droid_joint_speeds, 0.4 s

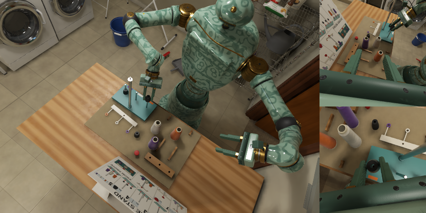R joints 94 34 -86 113 -138 79 20, 527 -43 140, 43 36 -83, 65 -76 0, 30. L joints 88 67 -47 80 -89 107 -83, 532 355 338, 28 -77 -57, -94 -34 0, 50. Torso joints 286. Base. Camera 919 269 994, -42 -24 -88, -71 69 15

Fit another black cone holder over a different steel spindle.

[-0.04, 0.00, -0.02, 0.01, -0.06, -0.02, 0.05, 0.80, 0.00, 0.00, 0.00, 0.00, 0.00, 0.00, 0.00, 0.55, 0.000, 0.000, 0.000, 0.000]
